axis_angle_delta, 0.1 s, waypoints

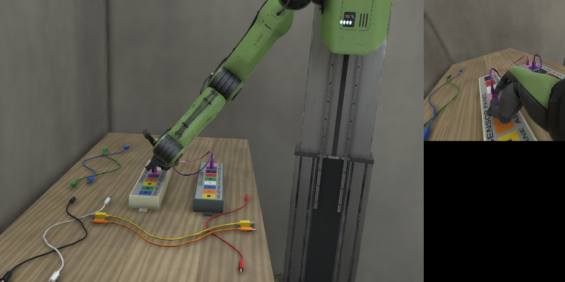R 142 -580 71, -28 -68 -68, -94 32 6, 2, tips 18 34 107, 18 57 109, 6 45 63, -10 43 56. Base. Camera 1391 -85 543, -94 -22 -27, -24 97 4

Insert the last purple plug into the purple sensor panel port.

position: 0.0 0.0 -0.4; rotation: 0.20 -0.19 -0.96 0.8; gripper: 0.0; thumb: 0.1 1.8 -1.0; index: 0.5 -2.0 -1.6; middle: 0.0 0.0 0.0; ring: 0.0 -0.1 0.1
base: 0.0 0.0 0.1
